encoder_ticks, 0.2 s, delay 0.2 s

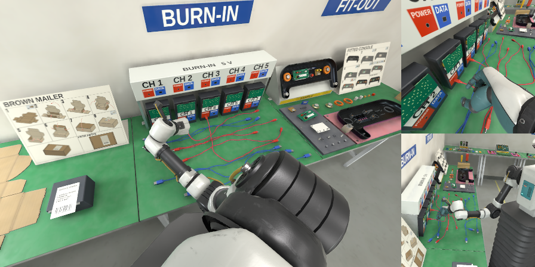R joints 14 7 90 -38 -84 122, 499 -406 95, 59 -17 -79, -36 -93 -6, 13, tips 15 27 124, 15 67 126, 6 45 72, -10 40 64, -21 39 59. Torso joints 370. Base. Head -49 49. Camera 54 -63 688, 42 -50 -76, -75 -66 2
2211,2125,3070,1618,1088,3437,13,15,27,124,15,67,126,6,45,72,-10,40,64,-21,39,59,370,0,0,2048,1493,2601

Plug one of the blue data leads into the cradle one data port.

2158,2096,3189,1735,1175,3192,13,15,27,124,15,67,125,7,43,74,-10,40,66,-21,39,60,370,0,0,2048,1494,2601
